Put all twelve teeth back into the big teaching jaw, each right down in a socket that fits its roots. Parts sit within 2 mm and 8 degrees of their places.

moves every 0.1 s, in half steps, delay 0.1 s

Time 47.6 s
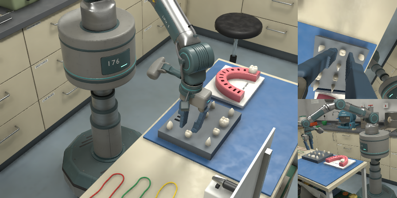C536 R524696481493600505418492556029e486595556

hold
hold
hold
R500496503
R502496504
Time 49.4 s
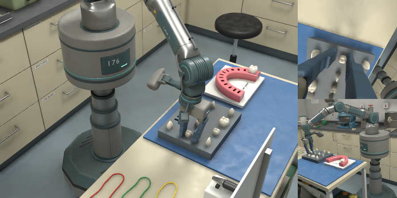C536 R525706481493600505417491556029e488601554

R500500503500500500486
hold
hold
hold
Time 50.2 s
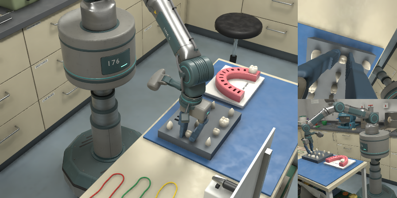C536 R525706481493600505417491556021e488601554

R499464502
R501452506500502500500
R509442518500506500500
R521440535500512500500
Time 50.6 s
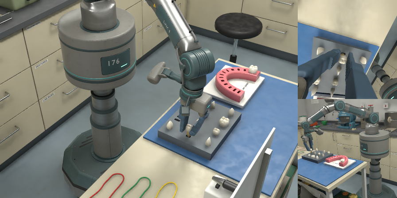C536 R525697482493600505419491557021e487596556

R537446553500518500500
R549456570500524500500
R555470581502530501500
R558480588502532501500
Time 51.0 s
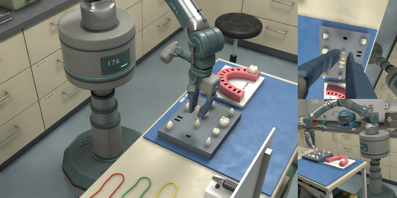C536 R535688495494600506430492571021e490585565

R561488590502534501500
R561492590501534498500
R560494588501532498500
R560494588503532500500
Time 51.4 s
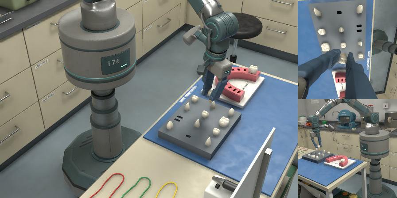C536 R548686514495600507450492586021e496579575

R559494589503532500500
R559494589501532498500
R559492589501534498500
R559494589503534500500
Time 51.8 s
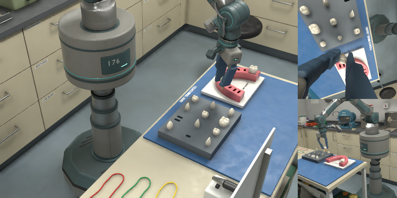C536 R561686533497600508473491596021e501575584

R560494588501532498500
R560494588501532498500
R559494586501532498500
R559496586503532497500
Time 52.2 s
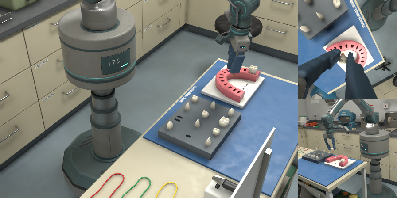C536 R575685552499600509498491600021e507574593

R559498586503532497500
R556500584501532498500
R547502572501528498500
R536502555501520498500
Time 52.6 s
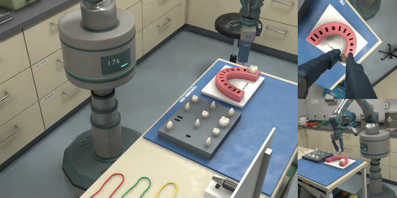C536 R587686569501600509521491597021e512574601

R519500531501512498500
R506498512
hold
hold
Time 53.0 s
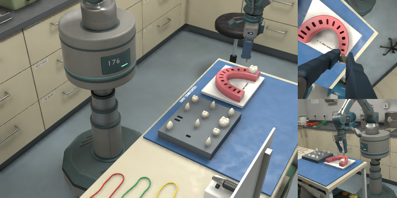C536 R590686573502600510526490596021e513574603

R499496502
R499500502
R496512502
R496526502501500498500
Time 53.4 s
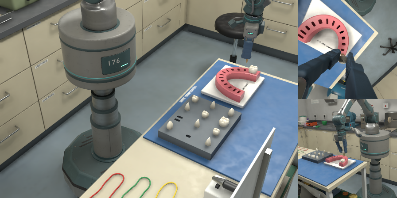C536 R590687573502600510526490596021e514575603

R496534502
R497538500
R497536500
R497532500
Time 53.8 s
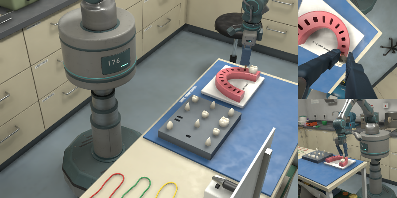C536 R590696573503599510526489596021e516579601

R497528500
R497522500
R497516500
R497508500
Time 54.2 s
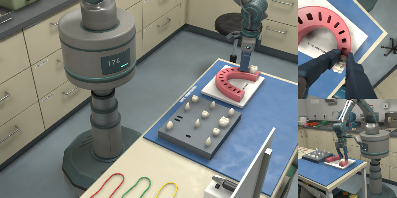C536 R590701573503599510526489596021e518581600

hold
hold
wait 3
R496498499
hold
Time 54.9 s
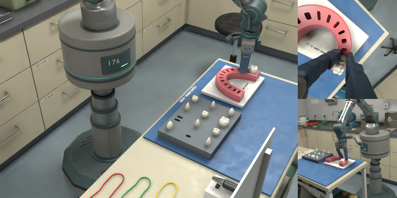C536 R590702573503599510526489596021e518581600

hold
hold
R496496499500502500510
R496496499500502500509
R497498500500500500500
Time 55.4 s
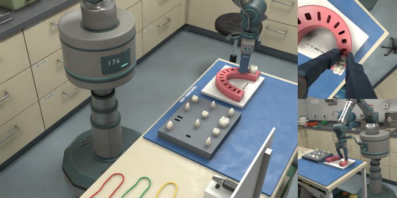C536 R590702573503599510526489596031e518581600

R497498500
R497492500
R497480500
R497466503
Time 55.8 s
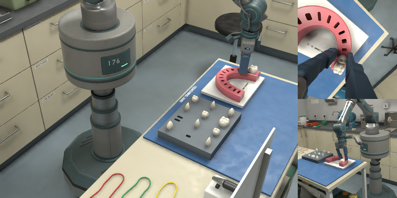C536 R590700573503599510526489596030e518581600

R497452503
R493452497500496500500
R483460483500490500500
R474474466500482500500
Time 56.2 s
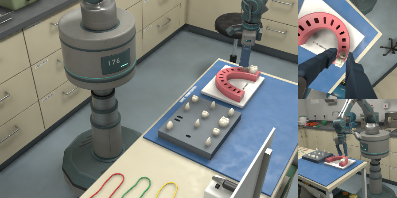C536 R589691572503599510523489597030e514576601

R462486451500476500500
R454494439500470500500
R446496433499466502500
R446498430499464502500
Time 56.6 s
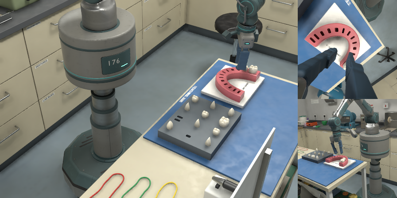C536 R580690559500599511501489599030e510575595

R446498430497462500500
R444500429497462500500
R444498429500464500500
R446498430500464500500
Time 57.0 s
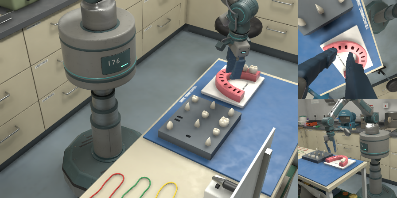C536 R569690544498599510474490596030e505576588

R446500430497464500500
R446500430497464500500
R445498427497464500500
R445500427497462500500
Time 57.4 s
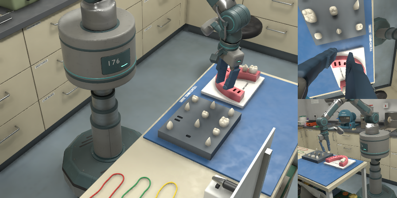C536 R558691529496600508448491585030e501578581

R444504429499462502500
R446510430499464502500
R446518430497464500500
R451520437497468500500
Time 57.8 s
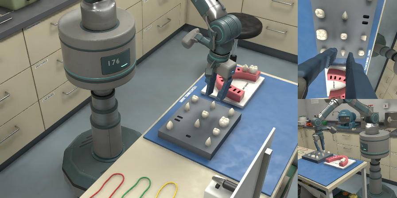C536 R546693513494600506426491567030e497582573

R459522449497474500500
R474516466498482499500
R487506484
R495498496499498502500
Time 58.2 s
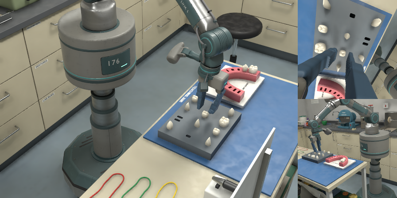C536 R540697505493600506418491556030e494585568

hold
R499498502
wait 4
R500498503
hold
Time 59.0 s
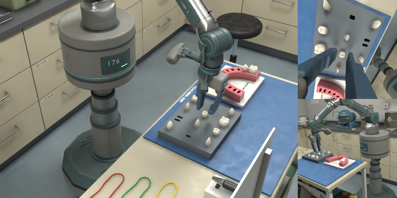C536 R540697505492600505418491556030e495585568

hold
hold
R497508503
R497520503
R499528502
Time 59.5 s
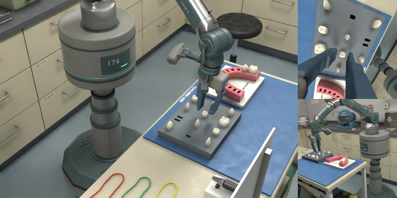C536 R540699505492600505418491556030e495586568

R499530502
R502526501
R502518501
R500508500
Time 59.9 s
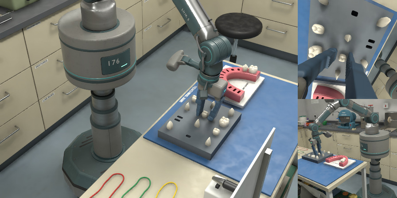C536 R541705505492600505418491556030e496590566

R499504502
hold
R499500502498498499486
hold
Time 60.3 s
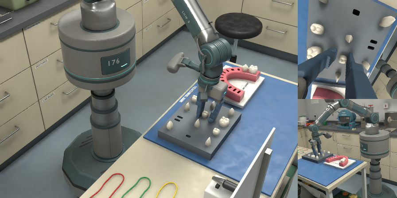C536 R541706505492600505418491556030e497590566

R499496502500500500500
hold
hold
hold
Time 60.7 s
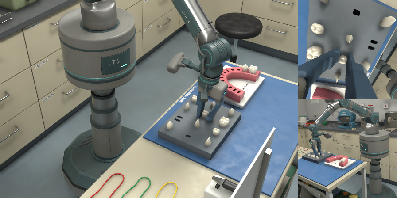C536 R541706505493600505417491556021e497590566

R499498502500500500492
hold
hold
hold
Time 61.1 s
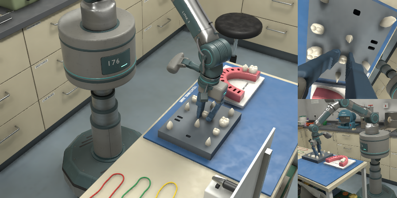C536 R541706505492600505417491556021e497590566

R499488502
R499478502
R497464503
R499452504
R506442515500506500500
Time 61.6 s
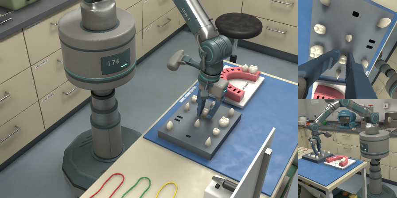C536 R541701505493600505417491556021e495586568

R516440531500514500500
R528448551500522500500
R540458566500526500500
R545470575502530501500
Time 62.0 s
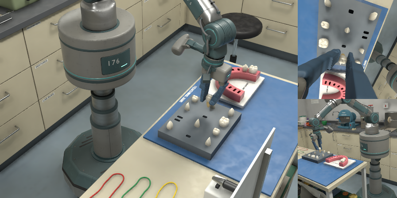C536 R545690513493600505425492565021e496579575

R547480582503534500500
R549488583503536500500
R549492583503536500500
R549492583501534498500
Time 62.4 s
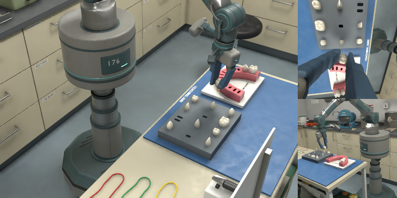C536 R556686530494600507444491582021e500574583

R547492582501534498500
R546494583501536498500
R547494582501536498500
R549494583503534500500
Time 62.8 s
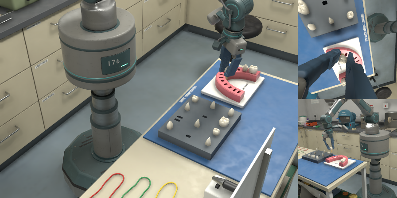C536 R567686547497600508468491594021e504571592

R549494583503534500500
R547498582501536498500
R545500578501534498500
R538502567501528498500
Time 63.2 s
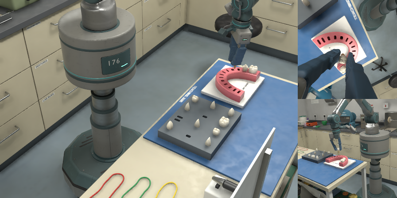C536 R578685565499600509494491599021e508571600

R528502551501522498500
R514500530501514498500
R504498511
R499496502
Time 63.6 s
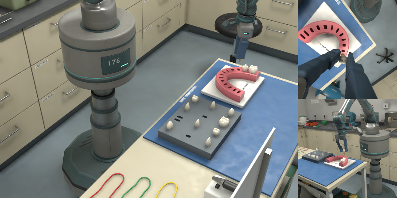C536 R584686574500600510508490599021e510571603

hold
hold
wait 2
R496498499
hold
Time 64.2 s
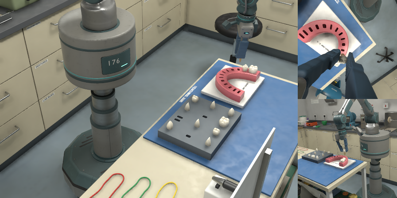C536 R584686574501600510508490599021e510571603

hold
hold
R497512500
R497526500
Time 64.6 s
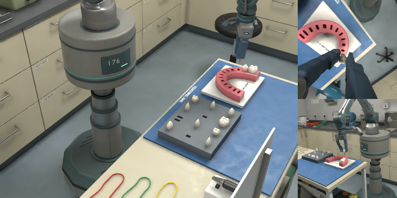C536 R583687574501600510508490599021e511571603

R497536500501500498500
R497536500
R497536500
R497532503
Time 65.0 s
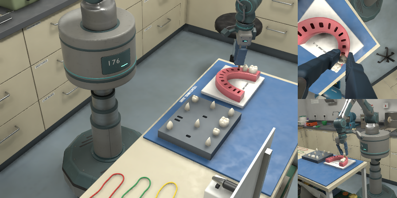C536 R583696574501599510508490599021e513575601

R499526502
R496522502
R496516499
R497508500
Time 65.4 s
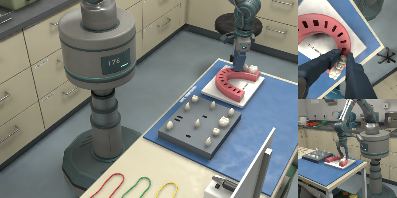C536 R584701574501599510508490599021e515578601

hold
hold
hold
R497498500500500500510
R497498500500500500508
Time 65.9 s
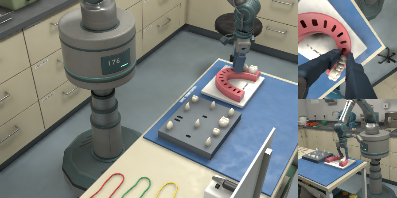C536 R584702574501599510508490599022e516578601

hold
hold
R497490500
R497480500
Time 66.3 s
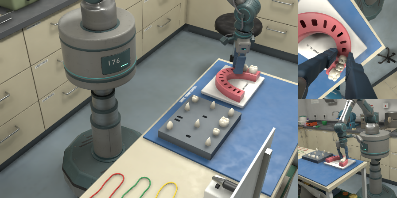C536 R584701574501599510508490599029e515578601

R496466502
R497454503
R491452495500498500500
R481460482500494500500
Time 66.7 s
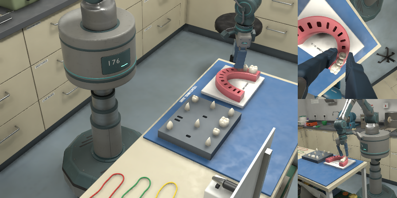C536 R583693574501599510507490599029e512574602

R465474464503486500496
R450484447504480501500
R439492432504476501500
R431496426504474501500
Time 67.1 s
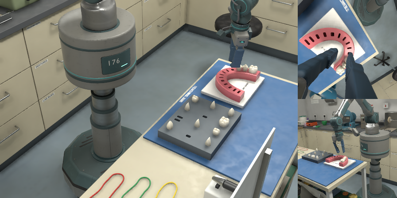C536 R574690563499599513494487599025e507572596

R428498424504472501500
R428498424502472501500
R428498424503472503500
R428498424503472503500
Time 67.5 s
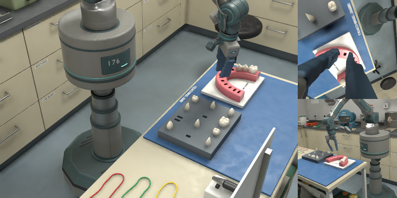C536 R559690547496599516473484595025e501572587

R429498422503472503500
R429498422503472503500
R429498422503472503500
R426498422502472504500
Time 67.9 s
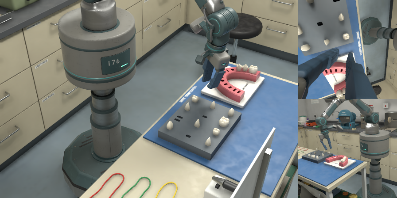C536 R544690529492598518454480586025e495575578

R426496422502472504500
R428498424502472504500
R429500422502472504500
R429504422502472504500
